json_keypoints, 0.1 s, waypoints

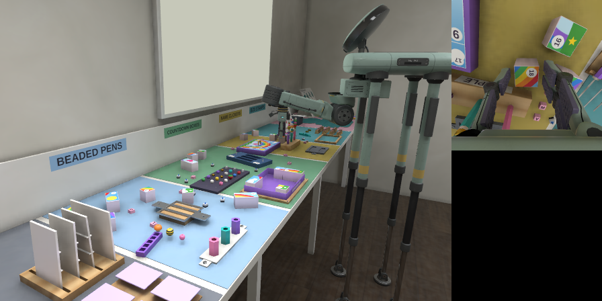R 531 -269 52, 0 0 -100, 1 -100 0, 54. Base. Camera 414 1675 460, 23 -94 -26, -97 -24 1
{"arm": {"points": [530.6, -268.8, 172.3, 530.3, -231.8, 52.4, 530.9, -305.4, 52.2]}, "base": [0.0, 0.0, 0.000]}

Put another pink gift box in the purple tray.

{"arm": {"points": [530.0, -268.8, 167.6, 530.5, -241.1, 47.6, 530.3, -296.6, 47.6]}, "base": [0.3, 0.2, 0.000]}
